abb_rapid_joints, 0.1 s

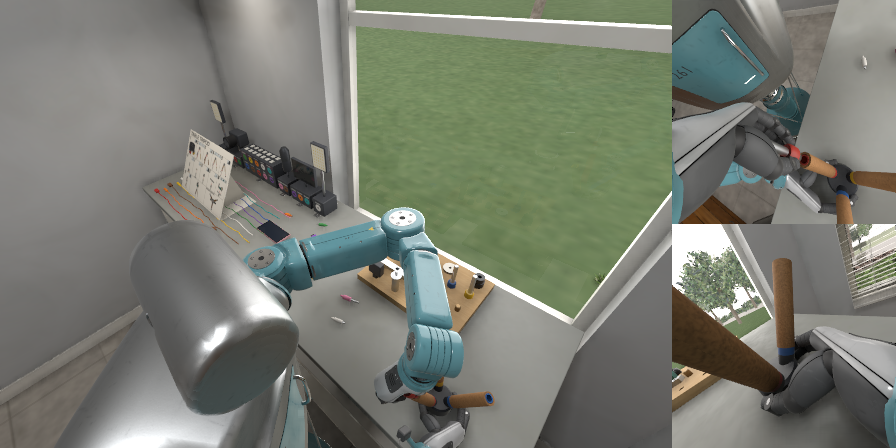R joints 57 15 -96 87 145 27 -11, 458 156 17, -3 93 -36, 100 3 0, 60, tips 15 9 124, 24 85 126, 7 84 125. L joints 102 27 -85 118 107 -95 -71, 363 105 194, 40 21 -89, 87 22 44, 18, tips 15 -30 124, 24 -61 125, 6 -64 126. Torso joints 273. Base. Camera 286 -167 863, -11 75 -65, 99 9 -6
T_ROB_R: MoveAbsJ [57.0,14.6,-95.9,87.0,144.5,26.6,-10.9], vmax, fine, tool0;
T_ROB_R: g_MoveTo 60.2;
T_ROB_R: Set_thumb [14.8,9.1,124.4];
T_ROB_R: Set_index [24.2,84.9,125.6];
T_ROB_R: Set_middle [6.8,83.6,125.3];
T_ROB_L: MoveAbsJ [102.4,26.8,-85.5,117.6,107.4,-95.5,-70.5], vmax, fine, tool0;
T_ROB_L: g_MoveTo 17.7;
T_ROB_L: Set_thumb [15.0,-29.9,124.3];
T_ROB_L: Set_index [24.5,-61.4,125.0];
T_ROB_L: Set_middle [6.4,-63.8,125.7];
Set_torso [273.3];
Set_base [0.0,0.0,0.0];

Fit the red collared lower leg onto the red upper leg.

T_ROB_R: MoveAbsJ [56.9,14.7,-95.8,87.0,144.3,26.6,-10.8], vmax, fine, tool0;
T_ROB_R: g_MoveTo 45.0;
T_ROB_R: Set_thumb [15.8,29.0,122.4];
T_ROB_R: Set_index [23.6,75.7,125.4];
T_ROB_R: Set_middle [6.4,73.3,124.0];
T_ROB_L: MoveAbsJ [101.7,26.9,-86.0,117.6,106.2,-95.2,-71.2], vmax, fine, tool0;
T_ROB_L: g_MoveTo 3.2;
T_ROB_L: Set_thumb [16.0,-49.9,118.3];
T_ROB_L: Set_index [22.5,-52.4,122.0];
T_ROB_L: Set_middle [5.4,-51.8,120.7];
